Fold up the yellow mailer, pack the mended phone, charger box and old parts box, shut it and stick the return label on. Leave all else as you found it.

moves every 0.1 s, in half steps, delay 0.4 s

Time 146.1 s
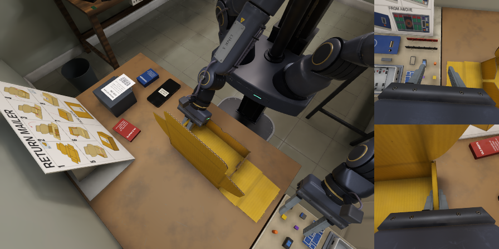C562 R494659324458580457429500571009e557549375 L568640250457579457429500570060e633541318

R497500503483500489500 L497530503499502499500
R497500503482500490500 L497528503
R497500503485500490500 L497528503
R499500501486500491500 L499524504
R499500501 L490516513
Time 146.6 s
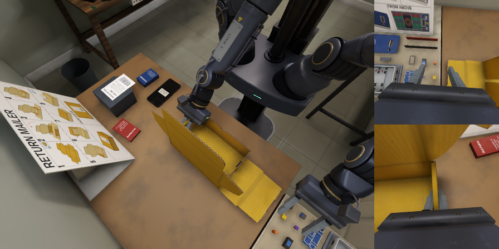C562 R494659324462580454429507570009e554548375 L568643250457579457429500570060e631542315

L481504521
R500500500500500506500 L483494520
R503500497504500510500 L487488515
R506502494507498513500 L489488514
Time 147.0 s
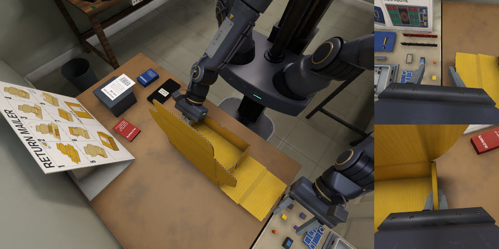C562 R494659324468578447431519569009e551547376 L567649250457579457430501571060e628543313

R507504493508498514500 L486488517
R507506493508498514500 L483488520
R506506494507498513500 L479484524
R506506494503498509500 L473470527
